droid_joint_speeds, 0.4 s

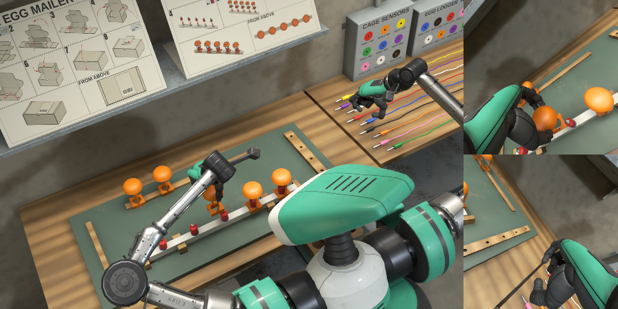R joints 150 85 -106 99 105 -77 -9, 532 -396 181, 1 1 -100, 90 43 1, 18, tips 17 24 107, 17 70 108, 6 44 74, -10 40 66, -21 39 59. L joints 141 54 -91 122 85 -88 69, 500 131 193, 1 1 -100, -100 -1 -1, 44, tips 15 -17 124, 23 -76 125, 6 -77 125, -10 -43 56, -22 -42 51. Torso joints 110. Base. Camera -423 447 1306, 65 -27 -71, -46 -88 -9

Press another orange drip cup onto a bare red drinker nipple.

[0.00, 0.00, 0.00, 0.00, 0.00, 0.00, 0.00, 0.81, 0.000, 0.000, 0.000, 0.000, 0.000, 0.000, 0.000, 0.000, 0.000, 0.000, 0.000, 0.000, 0.000, 0.000, 0.000, -0.13, -0.14, -0.04, -0.02, -0.05, 0.06, 0.12, 0.70, 0.000, 0.000, 0.000, 0.000, 0.000, 0.000, 0.000, 0.000, 0.000, 0.000, 0.000, 0.000, 0.000, 0.000, 0.000, 0.000, 0.000, 0.000, 0.000]
